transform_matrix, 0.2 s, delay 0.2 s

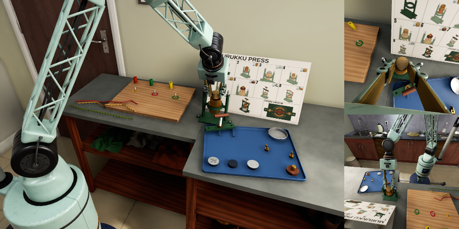R 679 -508 178, 50 -1 -86, -1 -100 0, 42. Base. Camera -412 -680 806, 77 29 -57, 33 -94 -3
matrix: 0.864 -0.013 0.504 0.679 -0.013 -1.000 -0.005 -0.508 0.504 -0.002 -0.864 0.178; gripper: 0.042
base: 0.000 0.000 0.000

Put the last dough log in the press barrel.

matrix: 0.862 -0.015 0.506 0.679 -0.013 -1.000 -0.007 -0.508 0.506 -0.001 -0.863 0.173
